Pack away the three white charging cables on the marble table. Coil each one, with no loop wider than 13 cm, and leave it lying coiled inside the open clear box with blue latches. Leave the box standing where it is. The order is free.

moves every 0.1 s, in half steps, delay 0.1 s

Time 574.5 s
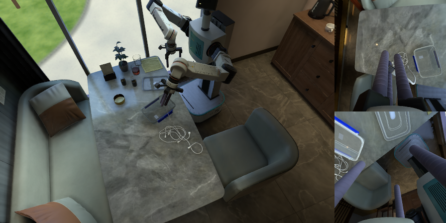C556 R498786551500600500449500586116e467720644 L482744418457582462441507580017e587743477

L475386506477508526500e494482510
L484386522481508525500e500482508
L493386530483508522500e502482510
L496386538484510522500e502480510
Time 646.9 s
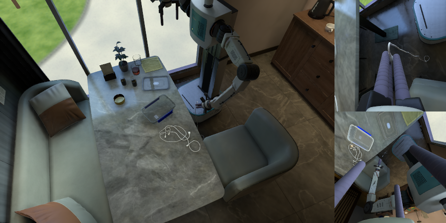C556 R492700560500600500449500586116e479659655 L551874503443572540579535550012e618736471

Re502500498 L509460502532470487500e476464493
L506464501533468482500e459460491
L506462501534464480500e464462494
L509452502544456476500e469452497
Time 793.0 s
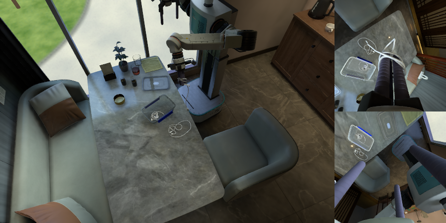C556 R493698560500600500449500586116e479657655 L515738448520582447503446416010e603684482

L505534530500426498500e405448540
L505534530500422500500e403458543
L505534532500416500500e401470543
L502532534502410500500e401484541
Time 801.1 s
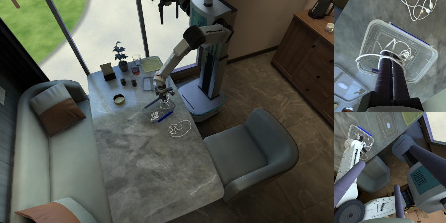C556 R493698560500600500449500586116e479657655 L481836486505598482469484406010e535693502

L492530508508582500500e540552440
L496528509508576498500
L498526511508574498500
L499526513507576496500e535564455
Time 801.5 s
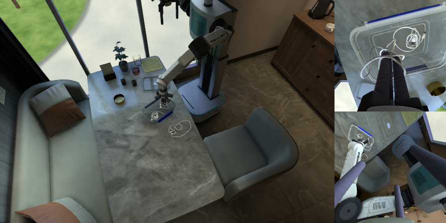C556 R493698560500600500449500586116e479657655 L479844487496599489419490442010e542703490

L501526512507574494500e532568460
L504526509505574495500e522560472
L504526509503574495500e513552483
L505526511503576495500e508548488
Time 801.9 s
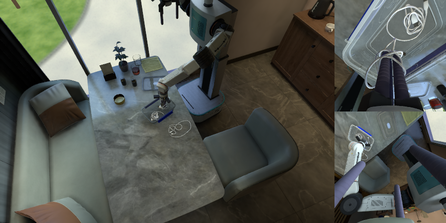C556 R493698560500600500449500586116e479657655 L479850489496600497400496495010e549715482

L504524507501578496500e506546490
L504522507499580496500
L503520505500582498500
L503518505500582498500
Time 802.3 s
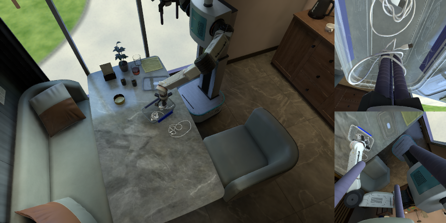C556 R493698560500600500449500586116e479657654 L479856490499600500414499552010e551724480

L505518503500582500500e507536494
L503516503500584500500e507536494
L501514504500582500500e509538496
L500512502498576500500e511538495
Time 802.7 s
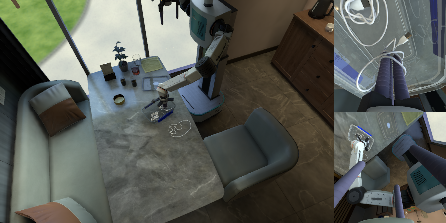C556 R493698560500600500449500586116e479657654 L480861491500600501462500592010e553731479

L502510502498564502500e509530496
L502508502500542502500
L501502504500518500500
hold
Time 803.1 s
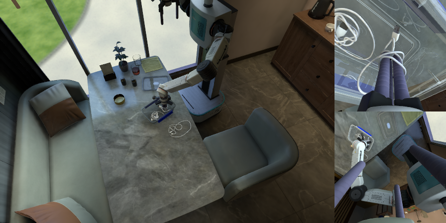C556 R493698560500600500449500586116e479657654 L480863490499600500508500600010e555736478

hold
hold
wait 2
L500498500
hold
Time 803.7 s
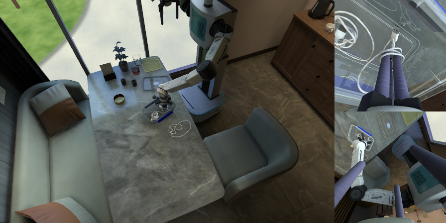C556 R493698560500600500449500586116e479657654 L480864491500600500510500600010e555736478

hold
L500498502500502500500
L499496504500504500500
L499496504500506500500
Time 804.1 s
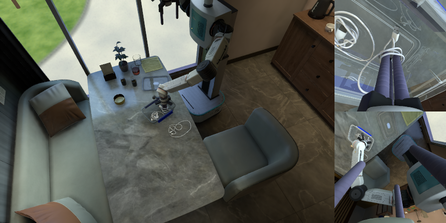C556 R493698560500600500449500586116e479657654 L480864490500600500510500599010e555737478

L495496507500510500500
L494496510500514500500
L492496512500516500500
L492496512500516500500
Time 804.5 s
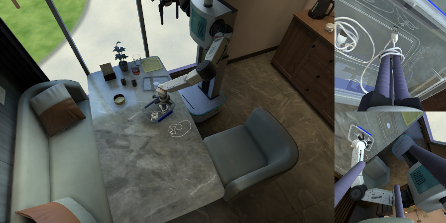C556 R493698560500600500449500586116e479657654 L479863491500600500518500598010e554737478

L492494510498516500500
L494494510498514500500
L496496509500510500500
L497496507500508500517
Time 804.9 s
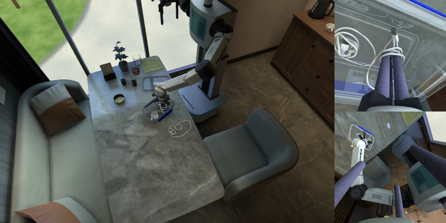C556 R493698560500600500449500586116e479657654 L477863493500600500529500596010e553737479

hold
hold
L500496502
hold
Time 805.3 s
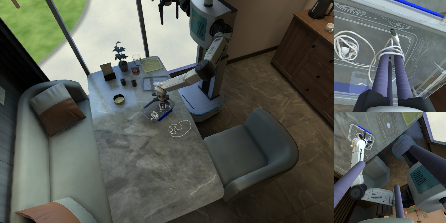C556 R493698560500600500449500586116e479657654 L477863494500600500533500595021e552737479

hold
hold
hold
hold
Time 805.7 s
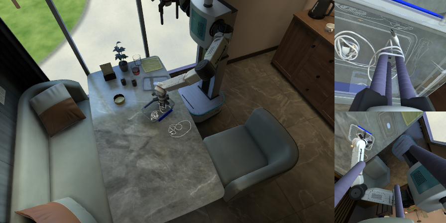C556 R493698560500600500449500586116e479657654 L477862494500600500532500595023e552737479

hold
hold
hold
hold
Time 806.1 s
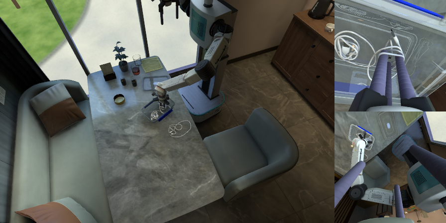C556 R493698560500600500449500586116e479657654 L477862494500600500532500595024e552737479

hold
L500498502
hold
hold
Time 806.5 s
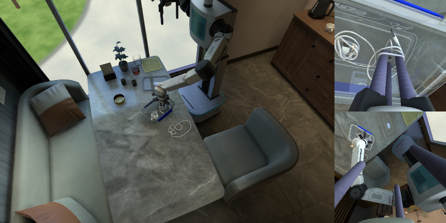C556 R493698560500600500449500586116e479657654 L477862494500600500532500595024e552737479

hold
hold
hold
hold
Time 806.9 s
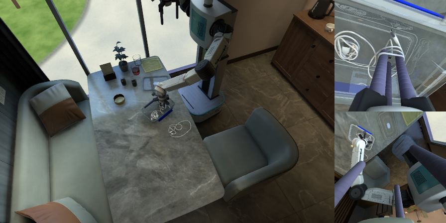C556 R493698560500600500449500586116e479657654 L476862494500600500532500595024e552737479

hold
hold
hold
hold
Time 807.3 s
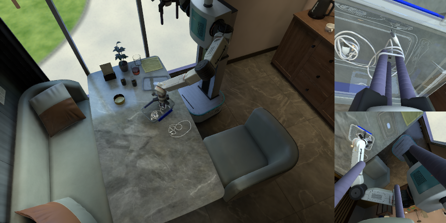C556 R493698560500600500449500586116e479657654 L476862494500600500532500595024e552737479

hold
hold
hold
hold
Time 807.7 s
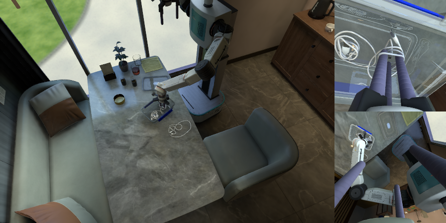C556 R493698560500600500449500586116e479657654 L476862494500600500532500595024e552737479

hold
hold
hold
hold
hold
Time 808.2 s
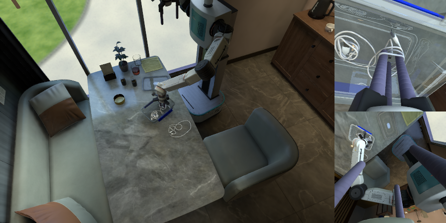C556 R493698560500600500449500586116e479657654 L476862494500600500532500595024e552737479

hold
hold
hold
hold
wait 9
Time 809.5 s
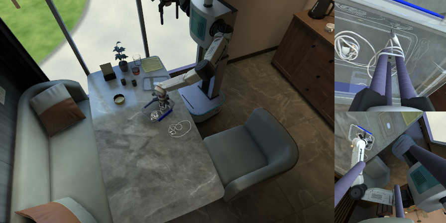C556 R493698560500600500449500586116e479657654 L476862494500600500532500595024e552737479

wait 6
L500496502
hold
hold
hold
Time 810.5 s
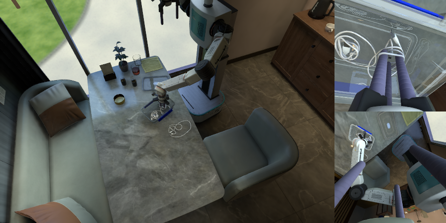C556 R493698560500600500449500586116e479657654 L476862494500600500532500595024e552737479

hold
L502496502500500500490
L502496502500500500490
L501496504500500500490
L501498504500500500496
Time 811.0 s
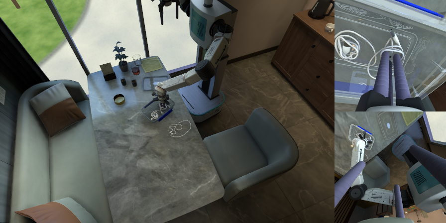C556 R493698560500600500449500586116e479657654 L477862494500600500532500595014e553737479

hold
L500498502
hold
L500496502
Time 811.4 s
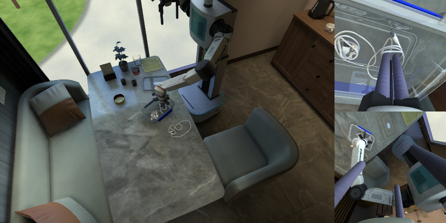C556 R493698560500600500449500586116e479657654 L476862494500600500532500595010e552737479

L500494502500498500500
L500490502500494500500
L502488502500490500500
L502484502500488500500
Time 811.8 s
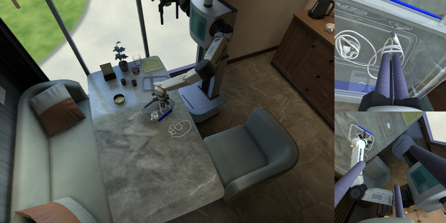C556 R493698560500600500449500586116e479657654 L476861494500600500531500595010e553736479

L500478502500488500500e502492500
L500470502498486500500e505492497
L501468504498486500500e505488497
L503466503500490500500e503484497
